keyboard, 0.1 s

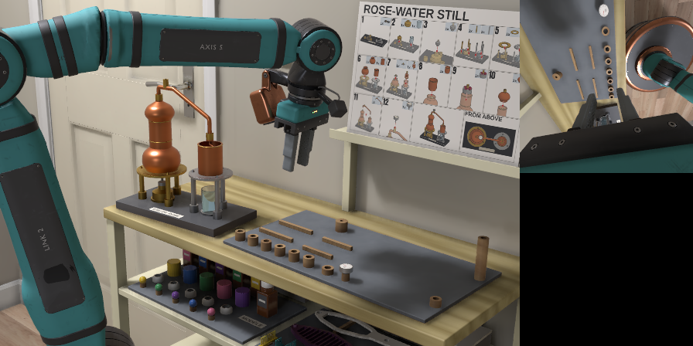R 69 396 1356, -12 99 9, -61 0 -79, 37. Camera 598, 0 29 96, 100 0 0

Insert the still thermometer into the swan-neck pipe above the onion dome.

> d13 f13 s16 l1
